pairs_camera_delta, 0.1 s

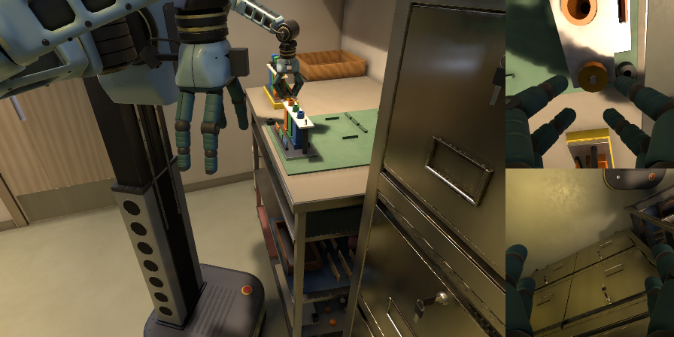R -51 -42 444, 6 85 52, 29 -51 81, 112, tips 19 -66 131, 19 66 131, -19 66 131, -19 -66 131. L 138 -300 1216, 7 80 59, -100 4 7, 42, tips 19 30 131, 19 -28 131, -19 -22 131, -19 22 131. Base. Camera 1402, -6 -85 -52

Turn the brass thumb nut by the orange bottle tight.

R: position x=+0 y=+0 z=+0 rotation rx=+0.0 ry=+0.0 rz=-0.1 | L: position x=-5 y=-9 z=-8 rotation rx=-1.7 ry=-15.3 rz=-9.3 grip=-6 thumb thumb_x=+0 thumb_y=-4 thumb_z=+0 index index_x=+0 index_y=+1 index_z=+0 middle middle_x=+0 middle_y=-4 middle_z=+0 ring ring_x=+0 ring_y=+3 ring_z=+0 | base forward=+0 left=+0 turn_left=+0.0
